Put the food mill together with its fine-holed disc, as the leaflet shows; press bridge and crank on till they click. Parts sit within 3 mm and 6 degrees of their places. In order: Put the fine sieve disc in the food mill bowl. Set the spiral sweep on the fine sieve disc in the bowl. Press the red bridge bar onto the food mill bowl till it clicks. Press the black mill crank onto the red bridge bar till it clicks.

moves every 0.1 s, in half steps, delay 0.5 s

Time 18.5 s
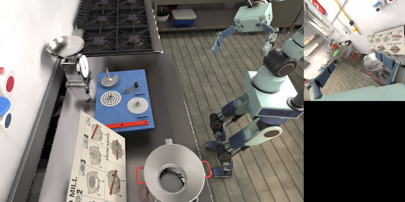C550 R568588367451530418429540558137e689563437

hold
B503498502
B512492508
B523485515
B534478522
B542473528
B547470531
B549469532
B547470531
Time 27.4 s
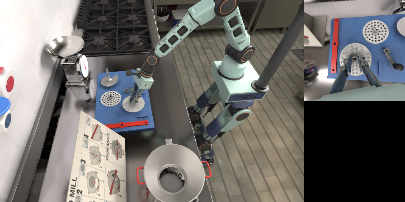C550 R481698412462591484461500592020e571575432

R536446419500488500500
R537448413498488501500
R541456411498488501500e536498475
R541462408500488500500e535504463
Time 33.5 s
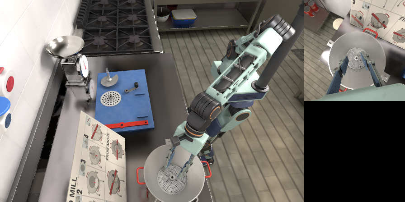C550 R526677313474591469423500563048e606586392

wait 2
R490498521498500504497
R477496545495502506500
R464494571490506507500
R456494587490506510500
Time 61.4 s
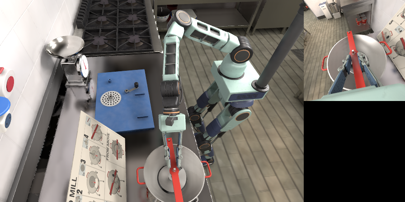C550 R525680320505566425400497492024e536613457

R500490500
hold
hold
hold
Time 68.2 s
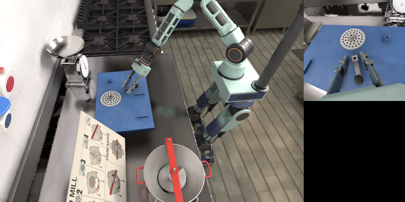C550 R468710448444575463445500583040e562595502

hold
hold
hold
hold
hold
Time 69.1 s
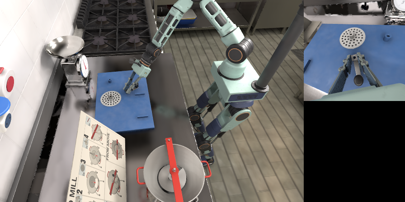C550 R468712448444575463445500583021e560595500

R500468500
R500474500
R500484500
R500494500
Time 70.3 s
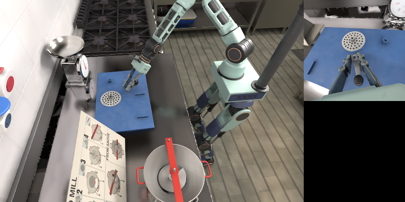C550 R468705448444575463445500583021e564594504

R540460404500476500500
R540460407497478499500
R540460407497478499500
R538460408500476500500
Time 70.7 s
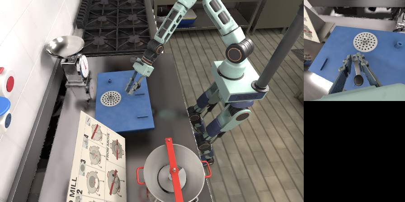C550 R474700434449574457436500577021e565591501

R537462406500476500500
R540464404499476498500
R540466404497478499500e477504474
R542466403498478501500
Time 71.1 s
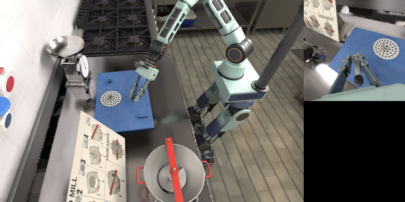C550 R483692413456574449424499565021e565589498

R540470404500476500500
R541472401500476500500
R539474402498478501500
R542476403498478501500
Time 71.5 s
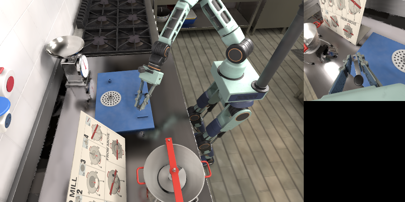C550 R492683393466575443414500550021e562590495

R542480403500476500500
R542480403500476500500
R543482400497476499500
R541482401497478499500e471522430
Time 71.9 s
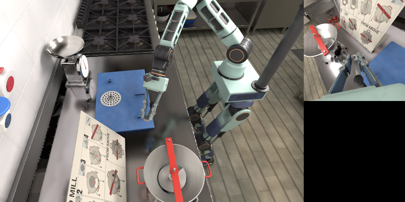C550 R501677371477574437406500535021e555591487

R542482403498478501500e475522425
R542480403500478500500e475528422
R540484404500478500500
R536492414498480501500
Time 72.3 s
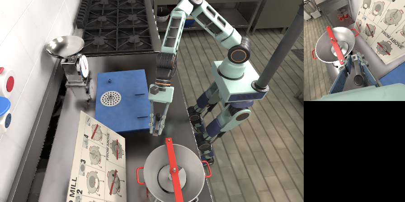C550 R509673352487575435402499520021e547596475

R526510443498486501500
R512524475498494501500
R503518493
hold
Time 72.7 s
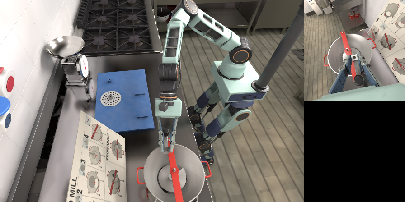C550 R520668328500574433400500500021e541602459

hold
hold
R498500501
hold
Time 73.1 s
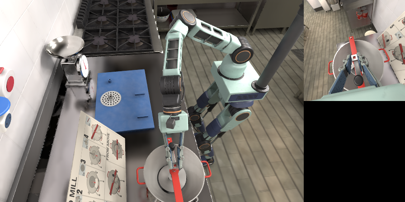C550 R525670315507574433401499489021e538608447

R498500501
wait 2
R502500499502500499500
R504502499
R503504501
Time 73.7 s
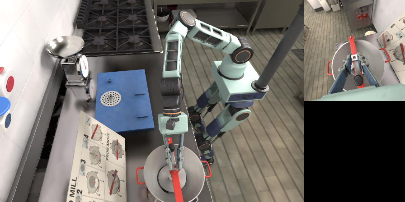C550 R525671315507574433401499489021e538609448

R500506500
R500508500
R500512500
R500514500
R500516500
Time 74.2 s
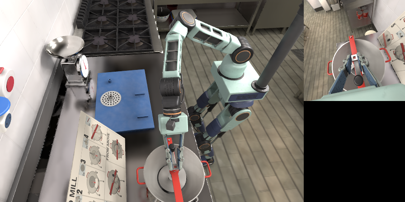C550 R526671315507574433401500489021e538609447

R500516500
R500514500
hold
hold
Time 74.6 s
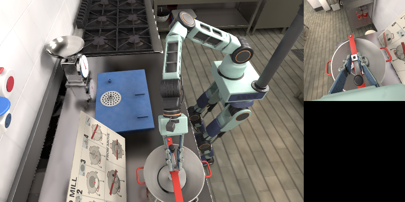C550 R526673315507574433401500489021e538609447

hold
R502512503
R503522505
R505532507
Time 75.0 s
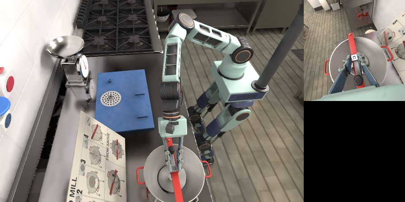C550 R526676315507574433401500489021e537611447

R506542508
R506550508
R507556510
R507558510
R507546507
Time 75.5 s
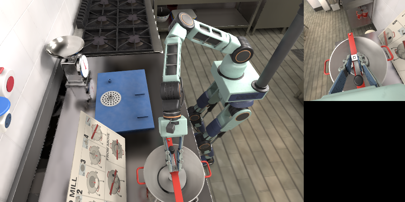C550 R526676315507574433401499489021e537611447

R505534504
R503518501
R501504497
R499490496
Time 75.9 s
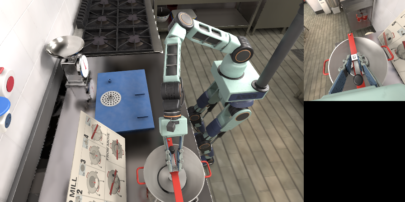C550 R526678316506571430401498490021e536612449

R499484496
R501480497
hold
hold
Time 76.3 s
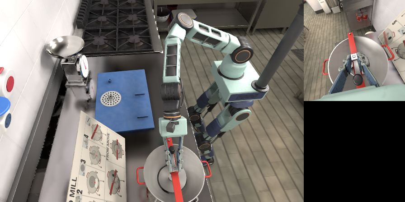C550 R526678316506572431401499490021e536612449

hold
R500506500
R500512500498500501516
R500512500
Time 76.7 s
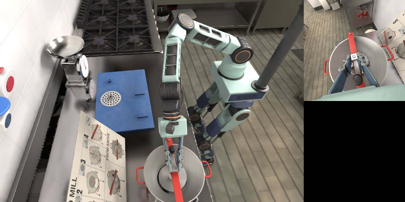C550 R526676315507574434401500489021e537611447

R500502500
hold
R498498501
R499480503
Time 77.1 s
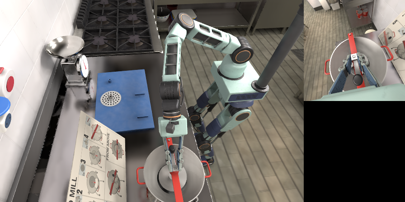C550 R526676315507574433401500489021e537611447

R501458504500500500540
R498434511500500500540
R498422518502500499540
R497418527500500500533
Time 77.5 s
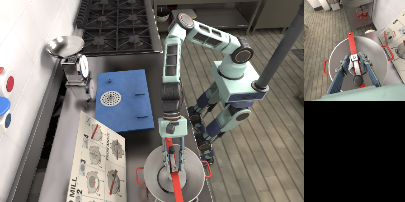C550 R526677315507574433401499489037e537611447

R498424528e517466525
R497440524
R497458514
R499482506
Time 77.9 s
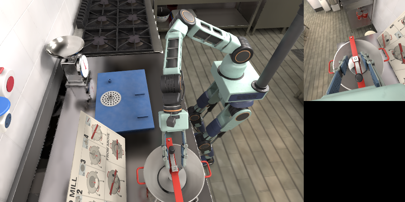C550 R525666317507574433401499489053e538608449

hold
hold
R500502500
hold
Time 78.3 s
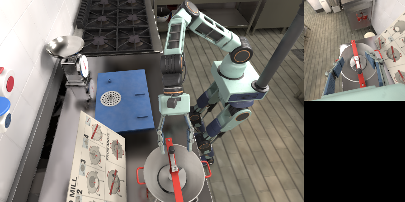C550 R525651322506574433401499489080e542601454

hold
hold
hold
hold
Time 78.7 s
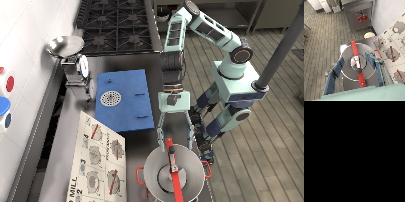C550 R525650323507574433401499489080e542600455

hold
hold
hold
hold
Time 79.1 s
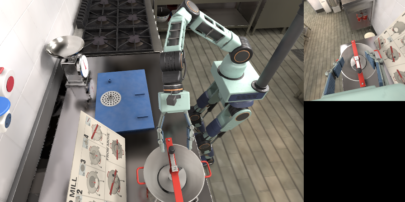C550 R525650323507574433401499489080e542600455

hold
hold
hold
hold
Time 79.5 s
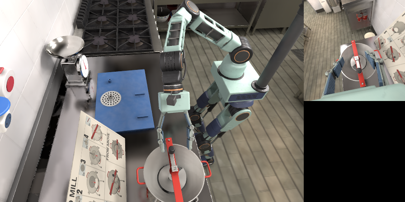C550 R525650323507574433401499489080e542601455

done
